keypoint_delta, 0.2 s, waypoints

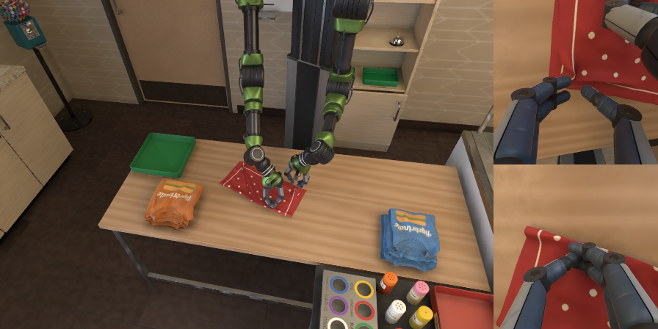R 50 1172 851, 3 87 -49, -99 9 11, 0, tips 0 2 141, 12 -1 144, -12 -2 143. L 150 1124 934, -9 100 3, -91 -10 40, 13, tips 0 16 144, 12 -14 146, -12 -14 146. Base. Camera 1190, -4 73 68, 100 6 0

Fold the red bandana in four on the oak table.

R501502502499501500499501500t500521485i500481488m500483490 L494518489491497496480499506t500496499i500504499m500504499 B500500500
